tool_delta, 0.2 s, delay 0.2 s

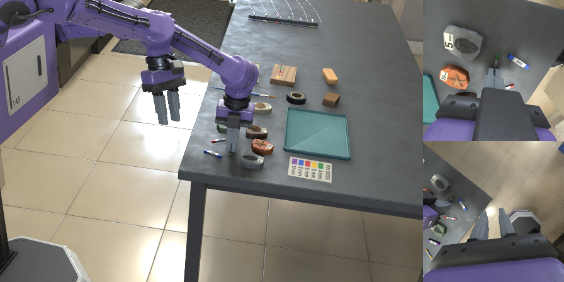R -51 661 1189, 19 95 -24, -77 -1 -64, 26. L 115 776 1269, 1 100 0, -99 0 14, 3. Camera 1641, 4 52 86, 100 -8 0

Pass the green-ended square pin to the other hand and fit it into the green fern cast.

R489478500514505463500 L488510469499510514498
